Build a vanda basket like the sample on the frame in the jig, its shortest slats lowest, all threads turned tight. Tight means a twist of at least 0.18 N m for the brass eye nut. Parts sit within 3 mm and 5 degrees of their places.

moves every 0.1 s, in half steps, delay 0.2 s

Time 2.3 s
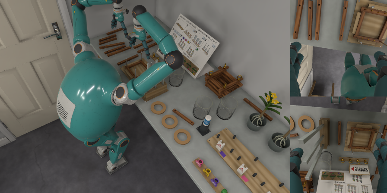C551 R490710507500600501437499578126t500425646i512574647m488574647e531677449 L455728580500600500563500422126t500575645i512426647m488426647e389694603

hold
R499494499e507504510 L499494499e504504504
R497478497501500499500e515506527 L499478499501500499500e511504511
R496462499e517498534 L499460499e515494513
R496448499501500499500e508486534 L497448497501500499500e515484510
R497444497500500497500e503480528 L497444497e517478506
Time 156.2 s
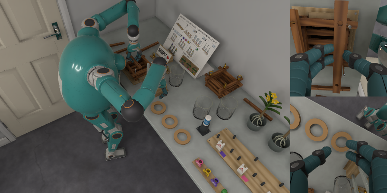C551 R515745452500600500412500548025t500478646i512521647m488520646e484688384 L479759541500600500415500447012t500515644i512486646m488486646e472699615

L482508496
L477510494503500497500
L482510496
L487510498
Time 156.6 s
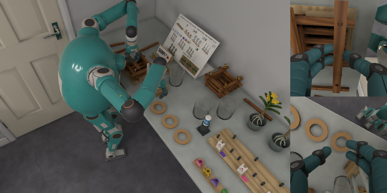C551 R515745452500600500412500548025t500478646i512521647m488520646e484688384 L476761541502600502415502447012t500515644i512486646m488486646e473700614

L494508500
hold
L500506500
L500510500
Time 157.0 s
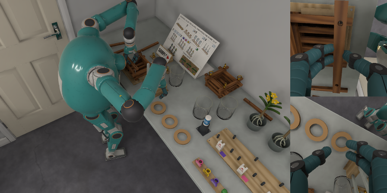C551 R515745452500600500412500548025t500478646i512521647m488520646e484688384 L474763541502600502415503447012t500515644i512486646m488486646e473701614

L500514500
L500514500
L499514499
L500512500
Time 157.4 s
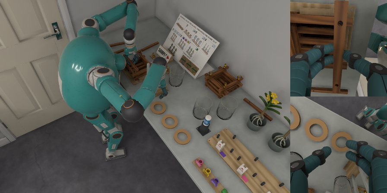C551 R515745452500600500412500548025t500478646i512521647m488520646e484688384 L474765541502600502415503447012t500515644i512486646m488486646e474703614

hold
L500502500
hold
hold
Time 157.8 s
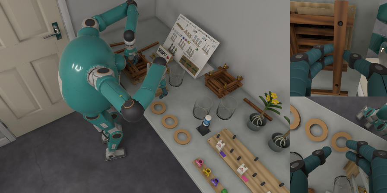C551 R515745452500600500412500548025t500478646i512521647m488520646e484688384 L474767541502600502415503447012t500515644i512486646m488486646e474704614

L500510500
L500524500
L500536500
L500540500500502497500e504522499
L499534501t500477489e504516499
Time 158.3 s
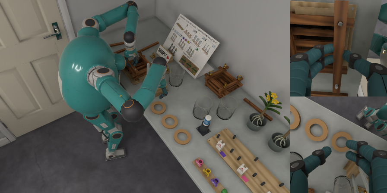C551 R515745452500600500412500548025t500478646i512521647m488520646e484688384 L474772541502600502415503447012t500515644i512486646m488486646e475707614

L500522500500500500500e501512499
hold
hold
hold
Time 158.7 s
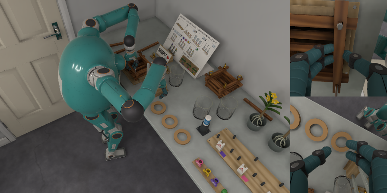C551 R515745452501600500412501548025t500478646i512521647m488520646e484688384 L474776541503600502415503448012t500515644i512486646m488486646e475710613

hold
Lt500482492i500516493m500516493
Lt500494498i500506498m500506498
Lt500501500i500499500m500499500
Lt500502500i500498500m500498500
Lt500503500i500497500m500497500
Li500497500m500497500
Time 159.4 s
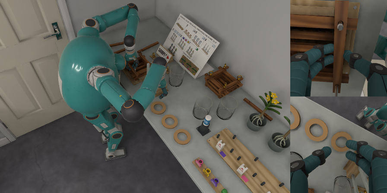C551 R515745452500600500412500548025t500478646i512521647m488520646e484688384 L474776541502600502415503448015t500517645i512485646m488485646e475710614

Lt500502500
Li500498500m500498500
Lt500502500i500498500m500498500
Lm500498500
Li500498500
Lt500501500
hold
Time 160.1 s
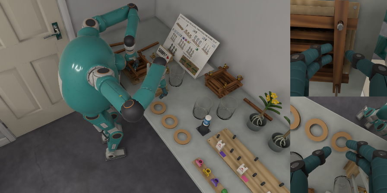C551 R515745452500600500412500548025t500478646i512521647m488520646e484688384 L474777541502600502415503448024t500521645i512480646m488480646e475710614

L500488500499500501500
L500472500497500503500
L501448501497500503500
L503430503499498504500
L507428513500492503500
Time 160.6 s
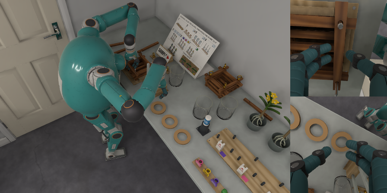C551 R515745452500600500412500548025t500478646i512521647m488520646e484688384 L474770541501600500415501448025t500522645i512479646m488479646e474706615

L511440526499486501500
L519460548500474500500
L528480568500462500500
L535494584501452501500
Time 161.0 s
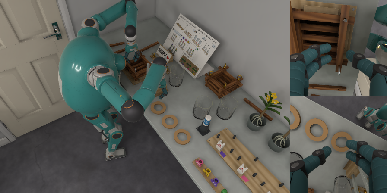C551 R515745452500600500412500548025t500478646i512521647m488520646e484688384 L476758545500600500419500441025t500522645i512479646m488479646e467698620

L539504596501446501500e425494555
L544506605500442500500
L544506608501440499500
L544508608503440500500
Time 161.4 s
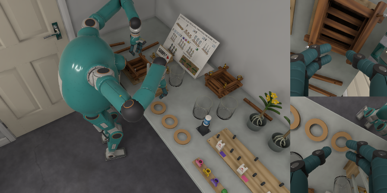C551 R515745452500600500412500548025t500478646i512521647m488520646e484688384 L484757563499600500446499416025t500522645i512479646m488479646e451697632

L546508609503440500500
L544508608501440499500
L544506608501440499500
L544506608501438499500
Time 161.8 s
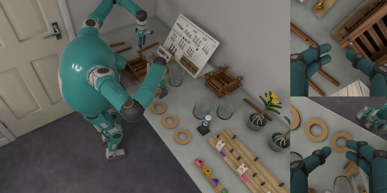C551 R515745452500600500412500548025t500478646i512521647m488520646e484688384 L494759587499600500489500401025t500522645i512479646m488479646e439698638

L543508606501440499500e487500504
L540514598503444500500e496502501
L536524588503450500500e506510500
L529552572501460499500e510522501
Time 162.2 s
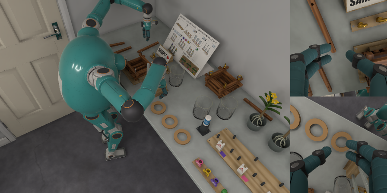C551 R515745452500600500412500548025t500478646i512521647m488520646e484688384 L504760610500600499534500406025t500522645i512479646m488479646e436699639

L522576554501470499500
L512584533501482499500
L507580516501490499500
L501562504
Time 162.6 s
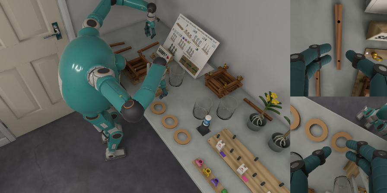C551 R515745452500600500412500548025t500478646i512521647m488520646e484688384 L510773624499600500559500419025t500522645i512479646m488479646e439705640

L500538500
L500516500
hold
hold
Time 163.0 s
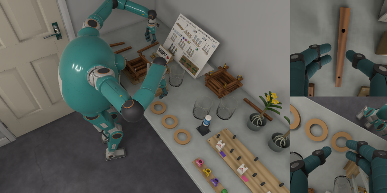C551 R515745452500600500412500548025t500478646i512521647m488520646e484688384 L511784625500600500561500421025t500522645i512479646m488479646e440709640

hold
L493506490
L489516480500502500500
L489528483
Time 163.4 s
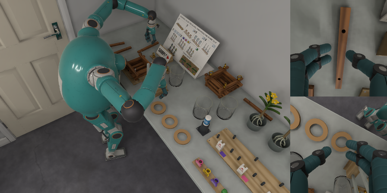C551 R515745452500600500412500548025t500478646i512521647m488520646e484688384 L510785624500600500561500421025t500522645i512479646m488479646e439709640

L492534486
L496530493
L497522497
L500510500
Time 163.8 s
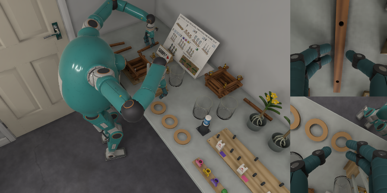C551 R515745452500600500412500548025t500478646i512521647m488520646e484688384 L508791621500600500561500420025t500522645i512479646m488479646e439712640

hold
Lt500501501
hold
Lt500498501i500503501m500503501
Lt500496501i500504501m500504501
Li500505500m500505500
Lt500495500i500506500m500506500
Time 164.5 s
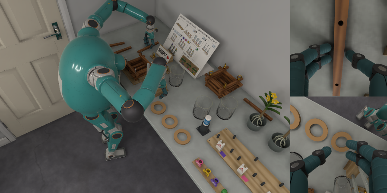C551 R515745452500600500412500548025t500478646i512521647m488520646e484688384 L508792621500600500561500420023t500520645i512480647m488480647e440712640

Lt500494500i500506500m500506500
Lt500494500i500506500m500506500
Lt500494498i500504498m500504498
Lt500484493i500511495m500512495
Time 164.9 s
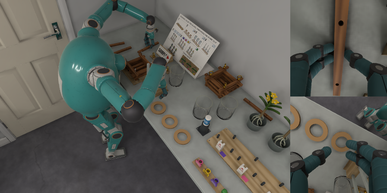C551 R515745452500600500412500548025t500478646i512521647m488520646e484688384 L509792621500600500560500420015t500517646i512485647m488485647e440712640

Lt500475486i500518491m500519491
Lt500472485i500521490m500521490
Lm500522490
Li500521490
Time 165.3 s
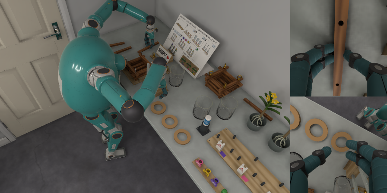C551 R515745452500600500412500548025t500478646i512521647m488520646e484688384 L509792621500600500561500420012t500515645i512486646m488486647e440712640

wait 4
L499500501
L499490501
L499474501
L500444500
L501418499
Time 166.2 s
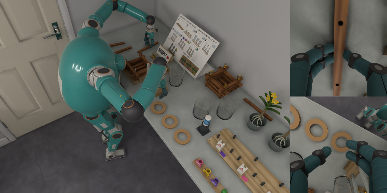C551 R515745452500600500412500548025t500478646i512521647m488520646e484688384 L508791621500600500561500420012t500515645i512486646m488486647e439711640

L501400493e492454497
L499396479e496452496
L493410448500502500500
L488438414499504501500
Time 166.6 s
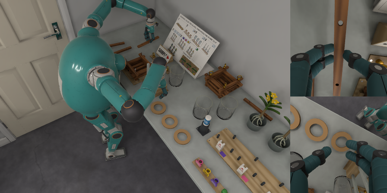C551 R515745452501600500412501548025t500478646i512521647m488520646e484688384 L508772620501600500561500420012t500515645i512486646m488486647e437702640

L485454394500504500500
L484476384499504501500
L484488381499504501500
L484492381499504501500e553492474
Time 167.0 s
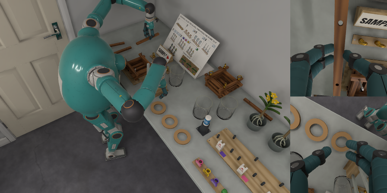C551 R515745452500600500412500548025t500478646i512521647m488520646e484688384 L505759601500600501558500419012t500515645i512486646m488486647e442698637

L484492381500504500500
L482492380500504500500
L482496380499504501500
L482494382497504500500
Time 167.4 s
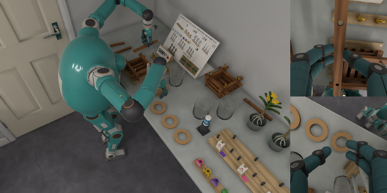C551 R515745452500600500412501548025t500478646i512521647m488520646e484688384 L501757575500600501556501417012t500515645i512486646m488486647e455697630

L482498394497504500500
L485504408499504501500e556494445
L491510439e538496459
L496512467
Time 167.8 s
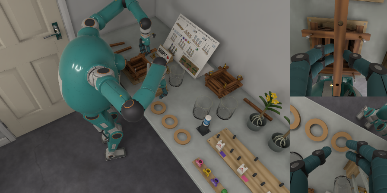C551 R515745452500600500412500548025t500478646i512521647m488520646e484688384 L497757552500600500553500415012t500515645i512486646m488486647e469697618

L497510489
L500502497
hold
hold
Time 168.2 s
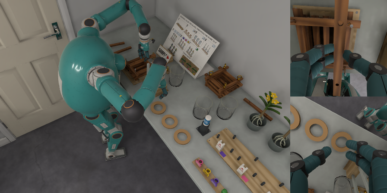C551 R515745452500600500412500548025t500478646i512521647m488520646e484688384 L496759545499600500553501415012t500515645i512486646m488486647e472697615

L503504494
L504508487501502499500
L506510480503502500500
L506510477
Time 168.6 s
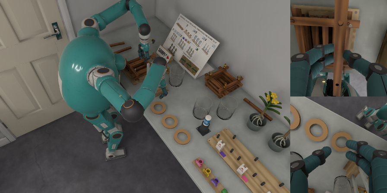C551 R515745452500600500412500548025t500478646i512521647m488520646e484688384 L496760544500600500552500415012t500515645i512486646m488486647e473697614

L503510480501502501500
L503510486
L503508494
hold
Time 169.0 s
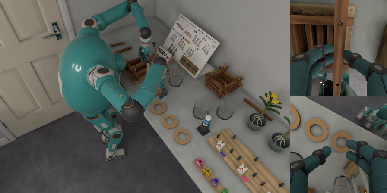C551 R515745452500600500412500548025t500478646i512521647m488520646e484688384 L497762539499600502551502414012t500515645i512486646m488486647e476699610

L500506500
L500510500
L500514500
L499514499
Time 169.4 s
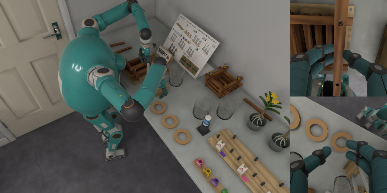C551 R515745452500600500412500548025t500478646i512521647m488520646e484688384 L498764539499600502551502414012t500515645i512486646m488486647e477700610

L499514499
L500512500
hold
hold
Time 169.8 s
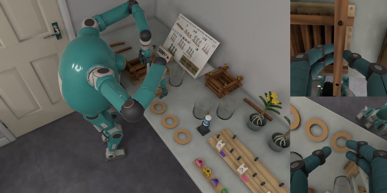C551 R515745452500600500412500548025t500478646i512521647m488520646e484688384 L498766539499600502551502414012t500515645i512486646m488486647e477701610

L500500500
hold
L500502500
L500508500
L500514500
L500520500
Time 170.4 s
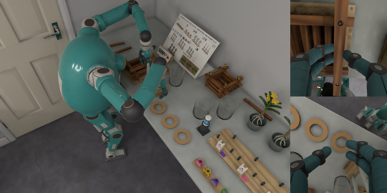C551 R515745452500600500412500548025t500478646i512521647m488520646e484688384 L498767539499600501551502414012t500515645i512486646m488486647e477702610

L500524500
L499522501
L499516501
hold
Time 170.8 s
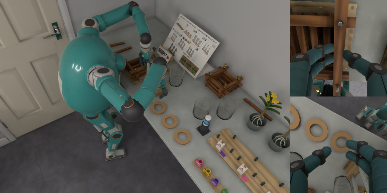C551 R515745452500600500412500548025t500478646i512521647m488520646e484688384 L497772539499600501551502414012t500515645i512486646m488486647e477705610

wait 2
Lt500486495i500511496m500512496
L500502500t500501500i500501500m500501500
Lt500501500i500499500m500499500
Lt500502500i500497500m500497500
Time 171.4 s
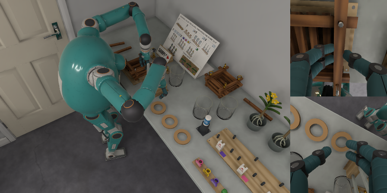C551 R515745452500600500412500548025t500478646i512521647m488520646e484688384 L497773539499600501552502414013t500516646i512486647m488486647e477705610

Lt500503500i500496500m500496500
Lt500505500i500495500m500494500
hold
Lt500502500
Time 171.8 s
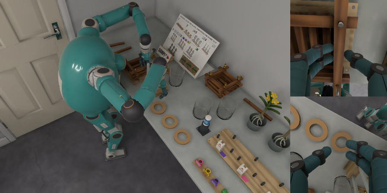C551 R515745452500600500412500548025t500478646i512521647m488520646e484688384 L497773539499600501551502414021t500520646i512482647m488482647e477705610

hold
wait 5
L500492500
L500478500499500499500
L500462500
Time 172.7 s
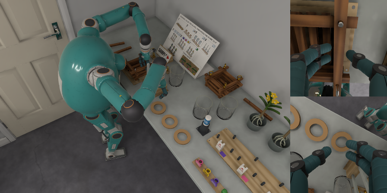C551 R515745452500600500412500548025t500478646i512521647m488520646e484688384 L497773539499600501551502414026t500522646i512479647m488479647e477705610

L499448499499500499500
L486434494
L466424488
L448416484e487442498
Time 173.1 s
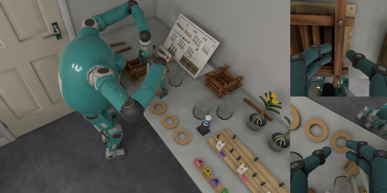C551 R515745452500600500412500548025t500478646i512521647m488520646e484688384 L497764539500600500551500414026t500522646i512479647m488478647e476699610

L435406480499500501500e484434493
L429402477e485432490
L427402477e483432486
L427404477
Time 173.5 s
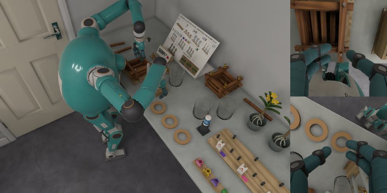C551 R515745452500600500412500548025t500478646i512521647m488520646e484688384 L485744536501600500551500414026t500522646i512479647m488478647e473685609

L427402477
L428408478
L435416480
L451434484
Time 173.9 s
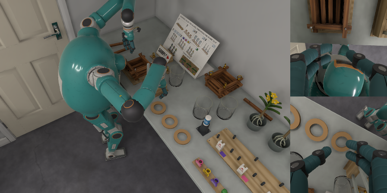C551 R515745452500600500412500548025t500478646i512521647m488520646e484688384 L469724531501600500551500414026t500522646i512479647m488478647e468671605

L468456490499500501500
L483476494
L494490497
hold
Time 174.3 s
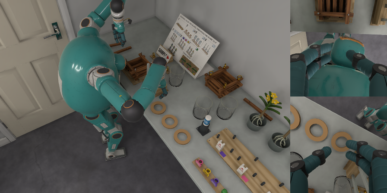C551 R515745452500600500412500548025t500478646i512521647m488520646e484688384 L459711528501600500552500414026t500522646i512479647m488478647e465664602

hold
hold
hold
B500497500
B501494499
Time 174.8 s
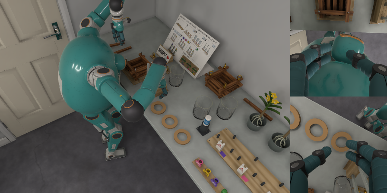C551 R515745452500600500412500548025t500478646i512521647m488520646e484688384 L459711528500600500552500414026t500522646i512479647m488478647e465664602

B502492499
B502489499
B502486499
B503484498
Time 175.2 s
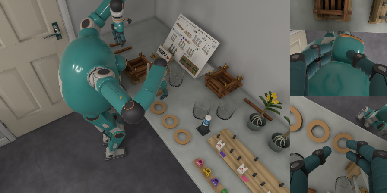C551 R516745449500600500412500548025t500478646i512521647m488520646e485688381 L461711525500600500551500414026t500522646i512479647m488478647e467664599

B503482498
B504479498
B504476498
B504474497
